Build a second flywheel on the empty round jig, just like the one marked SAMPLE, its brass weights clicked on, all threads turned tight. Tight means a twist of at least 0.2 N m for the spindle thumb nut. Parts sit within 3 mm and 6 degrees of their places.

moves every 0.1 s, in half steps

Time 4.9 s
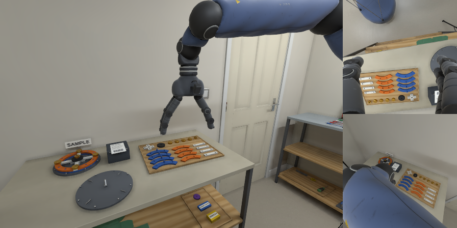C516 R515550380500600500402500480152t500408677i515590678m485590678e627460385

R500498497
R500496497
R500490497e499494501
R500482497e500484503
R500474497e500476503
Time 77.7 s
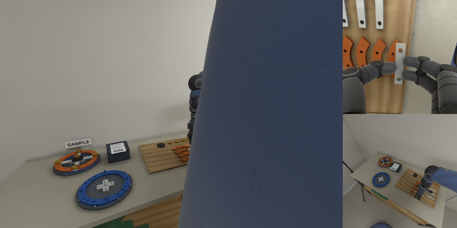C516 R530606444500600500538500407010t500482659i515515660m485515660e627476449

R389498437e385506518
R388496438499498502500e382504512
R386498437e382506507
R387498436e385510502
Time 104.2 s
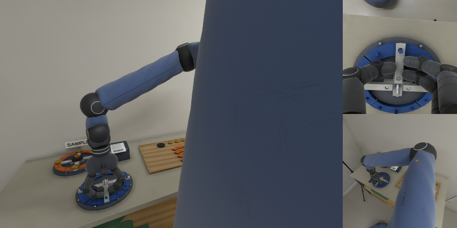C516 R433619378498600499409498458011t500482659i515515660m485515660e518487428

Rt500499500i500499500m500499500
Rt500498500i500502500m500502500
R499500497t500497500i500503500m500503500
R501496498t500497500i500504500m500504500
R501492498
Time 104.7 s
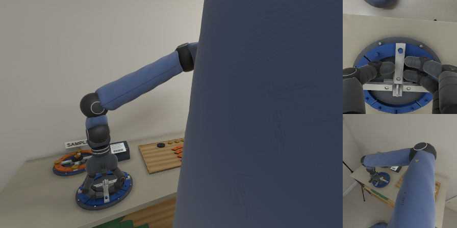C516 R433619378498600499409498458017t500479659i515518660m485518660e518487428

R500482496
R501470498
R512452511500494500500e514464507
R528442525500488500500
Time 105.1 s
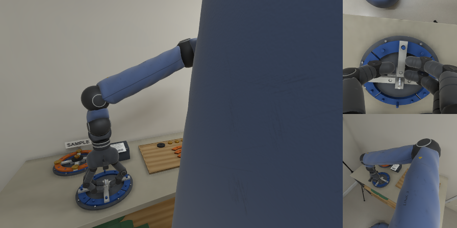C516 R435612379498600500411498455018t500478658i515519660m485519660e520482429

R553450554500482500500
R579470578499476497500
R591484591499472497500e600472551
R594494593499468497500e599468544
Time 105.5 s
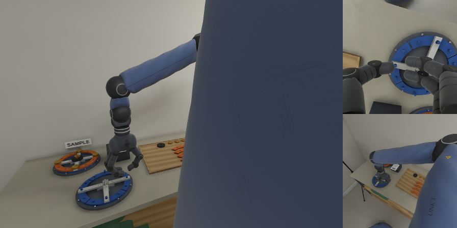C516 R452606396499600499420498440018t500478658i515519660m485519660e537474438

R592498592501466498500e601474540
R591496591501464498500t500501500e603478537
R592496592501462498500e603482532
R592498592501460498500e601480527
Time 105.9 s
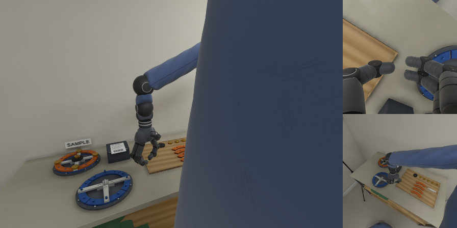C516 R472606416499600499440499420017t500479658i515519660m485519660e560468446

R594498593501460498500e604478521
R592498592500460500500e596482515
R592498592501460498500e595484512
R591496591501460498500e592484509
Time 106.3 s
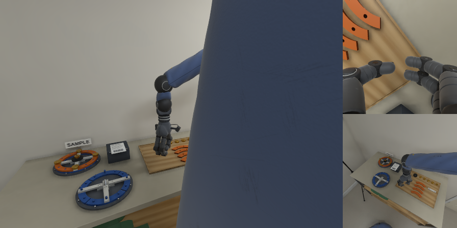C516 R493606437500600499467499406017t500479658i515519660m485519660e581463449

R591496591501460498500e595500508
R592496592501460498500e605522509
R592498592500460500500e611540507
R592498592502462501500e603532501
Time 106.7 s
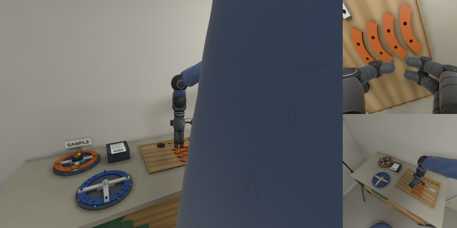C516 R513606457499600498496498400017t500479658i515519660m485519660e605466451

R592498592503464499500e585518496
R591496591503464499500e584524493
R591498589501466498500e578528493
R591504589501470498500e563518492
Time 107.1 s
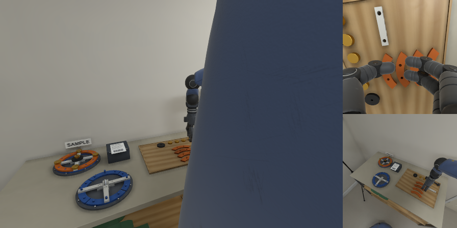C516 R533606477500600499522499402017t500479658i515519660m485519660e624471449

R580510581503474499500e551522492
R565520567503480499500e543540495
R545536543503486499500
R521544520503490499500
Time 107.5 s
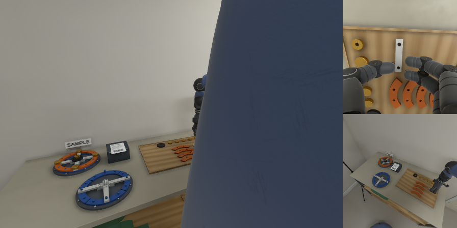C516 R546613490500600499535499406017t500479658i515519660m485519660e633476448

R505536503
R501522498
R499508497
hold
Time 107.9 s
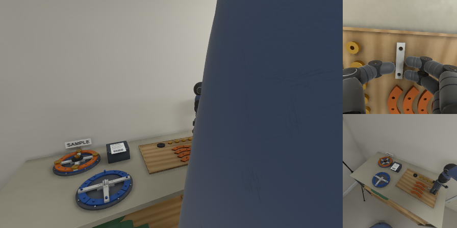C516 R547617490500600500536500407017t500479658i515519660m485519660e632479448

R500498496
hold
R499498497
R499504497
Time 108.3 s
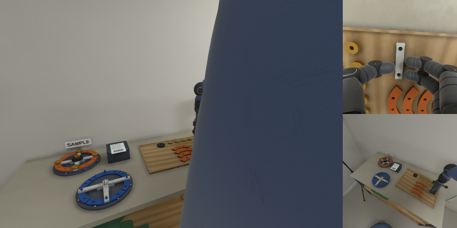C516 R547618490500600500536500407017t500479658i515519660m485519660e632480448

R499512497500498500500
R499518497
R499518497
R500512496
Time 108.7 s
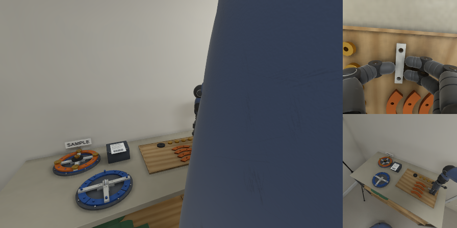C516 R546622490500600500537500407017t500479658i515519660m485519660e631482448

R500506496
hold
R499498497
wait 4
R499494497
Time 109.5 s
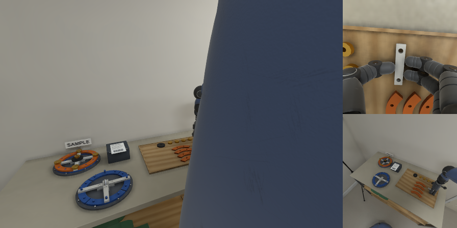C516 R546623490500600500537500407017t500479658i515519660m485519660e631482449

hold
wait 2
Rt500505500i500495500m500495500
hold
Rt500504500i500495500m500495500
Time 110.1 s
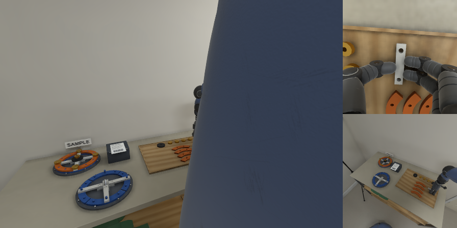C516 R546623490500600500537500407012t500482659i515517660m485517660e631482449

Rt500500499i500499499m500499499
Rt500502498i500498498m500498498
hold
Rt500503498i500498499m500498499
Rt500503499
hold
Ri500498500m500498500
hold
Rt500504498i500497499m500497499
hold
R499492497t500505497i500496498m500496498
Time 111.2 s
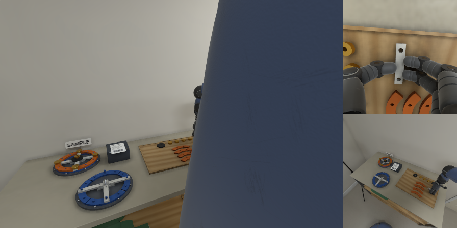C516 R546622490500600500537500407011t500482658i515516660m485516660e631482449

R499482497
R496460494500504500500t500506497i500495498m500495498
R491434491500508500500e506470496
R469426477500516500500e491470500
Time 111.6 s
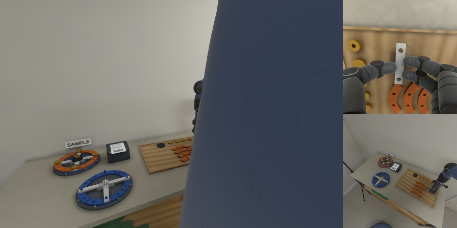C516 R545613489500600500533500406011t500482658i515516660m485516660e633478448

R436436454500522500500t500507496i500494497m500494497e463476506
R407458435501528498500
R398478428499530497500
R393492423498532499500
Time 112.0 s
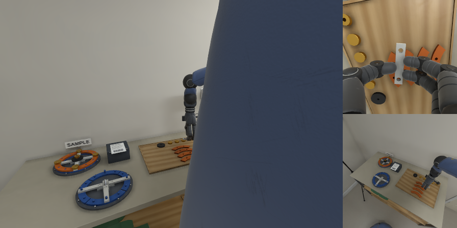C516 R526606476500600500513500401011t500482658i515516660m485516660e622475450

R394498421500536500500e419516513
R396496422500538500500e414512510
R394496421499538502500e407512506
R396498422499538502500
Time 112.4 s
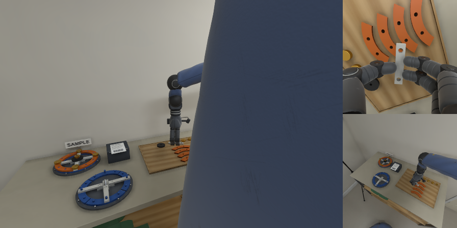C516 R503606460500600500484500401011t500482658i515516660m485516660e604477452

R393496423500540500500
R395496424500542500500
R395498424499542502500e403524493
R393498423499542502500e395496487
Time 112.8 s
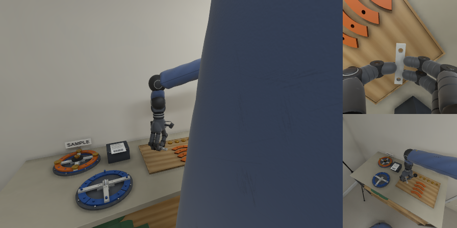C516 R480606444500600499455500411011t500482658i515516660m485516660e583481452

R394498421500540500500e387486480
R394496421500540500500e387502476
R395496424500540500500e400518476
R395498424501538503500e396504467
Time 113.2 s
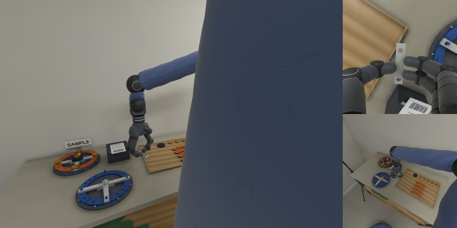C516 R457606428501600499430500428011t500482658i515516660m485516660e558480447

R398500423502536501500e390494460
R395492424502534501500e392502456
R396498422500532500500e397522454
R405506427499528502500e407530453
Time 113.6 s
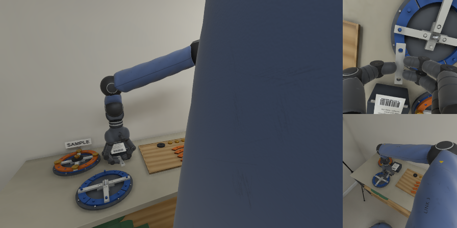C516 R434606413501600499415500448011t500482658i515516660m485516660e534481438

R414508436501522503500e416524453
R435518451501516503500e431504458
R456528468501512503500e449498467
R478534482499508502500
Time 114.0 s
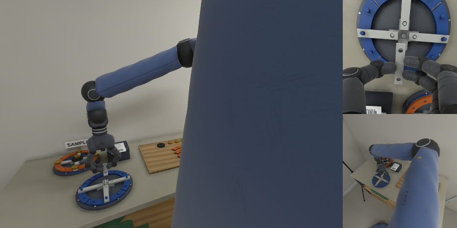C516 R422611404500600499409500458011t500482658i515516660m485516660e519482429

R493526492
R499514497
hold
R502498496502500501500
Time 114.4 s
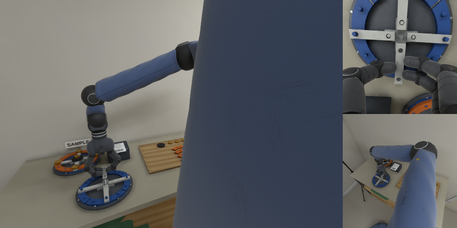C516 R421614404500600499409499459011t500482658i515516660m485516660e518485428

hold
R499498497
hold
hold
hold
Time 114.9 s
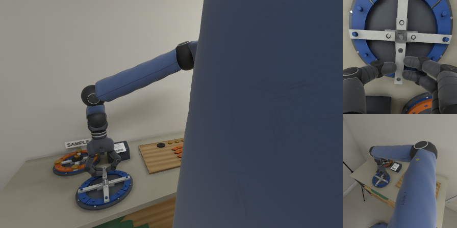C516 R421614404499600499409499459011t500482658i515516660m485516660e518485428

hold
R499498497501500498500
R499500497
R499504497
R501508498
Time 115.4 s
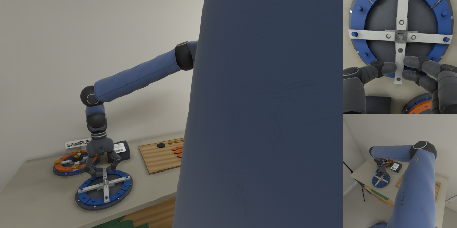C516 R421615404500600500409500459011t500482658i515516660m485516660e517486428

R501508498
R500508500
R499510497
R499510497
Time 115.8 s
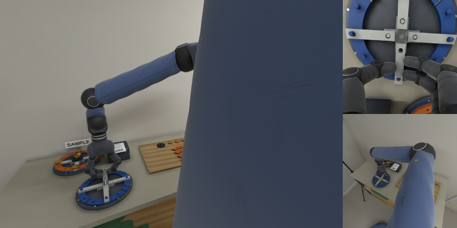C516 R421617404500600500409500459011t500482658i515516660m485516660e517487427

R499508497
R499508497
hold
hold
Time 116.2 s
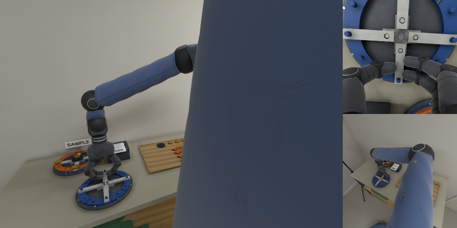C516 R421619404500600500409500459011t500482658i515516660m485516660e517489427

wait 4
R501500498
hold
hold
Rt500504498i500497499m500497499
R499502497t500500499i500499500m500499500
Rt500498500i500502500m500502500
R499500497t500497500i500503500m500503500
R501496498t500496500i500505500m500505500
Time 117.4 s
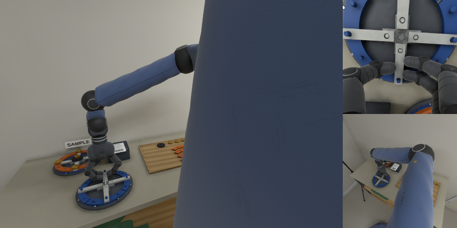C516 R421620404500600500409500459014t500481658i515517660m485517660e517489427

R502492496t500492501i500508500m500508500
R500482496t500494500
R501472498
R508454506500508500500t500499500
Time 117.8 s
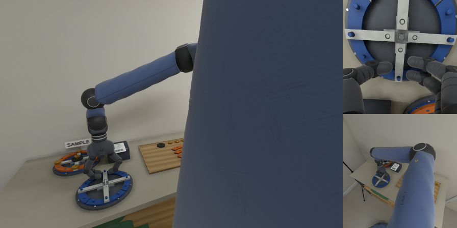C516 R421617404500600500409500459028t500474658i515524660m485524660e517487428

R522442518500516500500e524468514
R549446541500524500500e550470530
R576464563500532500500e579482547
R591482578500538500500
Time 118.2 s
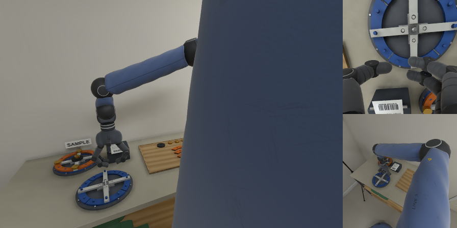C516 R432607412500600500403500476029t500473659i515525660m485525660e530481435

R593490581500544500500
R597502579499548497500
R592496579499548497500e597506538
R592498579501550498500e593502534
